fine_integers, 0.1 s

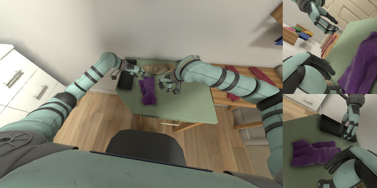R 416 -75 888, -12 -18 -98, 61 77 -21, 23, tips 13 21 105, 18 57 105, 3 57 106. L 518 81 852, 19 -32 -93, -1 95 -32, 23, tips 13 -22 104, 18 -58 105, 3 -57 105. Base. Camera 138 10 1333, 46 8 -88, 13 -99 -2
41619,-7533,88781,-10067,-29043,3182,2333,1294,2141,10458,1778,5750,10529,321,5719,10553,51800,8111,85192,-621,29162,-4846,2304,1268,-2180,10419,1785,-5759,10519,327,-5728,10524,0,0,0

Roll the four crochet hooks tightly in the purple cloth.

40695,-5043,88134,-8135,-29592,3838,2337,1308,2149,10440,1775,5761,10527,323,5703,10536,52411,8662,84671,-621,28953,-5745,2362,1280,-2155,10428,1749,-5769,10527,329,-5731,10530,3,16,-1
